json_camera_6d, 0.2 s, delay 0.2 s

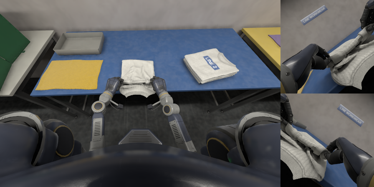R 84 -74 654, -21 -28 94, -20 -93 -32, 0, tips 18 48 120, 20 64 127, 3 60 126, -13 54 122, -27 55 109. L -133 -77 655, 23 -28 93, -22 92 33, 0, tips 21 -50 120, 22 -62 127, 5 -47 121, -12 -49 122, -27 -51 110. Base. Head 0 62. Camera 601, 0 -47 -88
{"right": {"position": [0.084, -0.074, 0.654], "rotation": [-0.958, 0.251, -0.138, -0.197, -0.926, -0.323], "gripper": 0.000, "thumb": [0.018, 0.048, 0.120], "index": [0.020, 0.064, 0.127], "middle": [0.003, 0.060, 0.126], "ring": [-0.013, 0.054, 0.122], "little": [-0.027, 0.055, 0.109]}, "left": {"position": [-0.133, -0.077, 0.655], "rotation": [0.949, 0.281, -0.145, -0.221, 0.918, 0.330], "gripper": 0.000, "thumb": [0.021, -0.050, 0.120], "index": [0.022, -0.062, 0.127], "middle": [0.005, -0.047, 0.121], "ring": [-0.012, -0.049, 0.122], "little": [-0.027, -0.051, 0.110]}, "base": [0.000, 0.000, 0.000], "head": [0.001, 1.082]}

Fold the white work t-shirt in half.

{"right": {"position": [0.083, -0.074, 0.652], "rotation": [-0.958, 0.251, -0.137, -0.196, -0.926, -0.323], "gripper": 0.016, "thumb": [0.014, 0.028, 0.124], "index": [0.021, 0.061, 0.125], "middle": [0.004, 0.061, 0.125], "ring": [-0.012, 0.063, 0.121], "little": [-0.028, 0.064, 0.109]}, "left": {"position": [-0.133, -0.076, 0.654], "rotation": [0.949, 0.281, -0.145, -0.221, 0.918, 0.330], "gripper": 0.015, "thumb": [0.014, -0.028, 0.125], "index": [0.021, -0.062, 0.125], "middle": [0.004, -0.065, 0.126], "ring": [-0.013, -0.062, 0.121], "little": [-0.028, -0.061, 0.109]}, "base": [0.000, 0.000, 0.000], "head": [0.001, 1.080]}
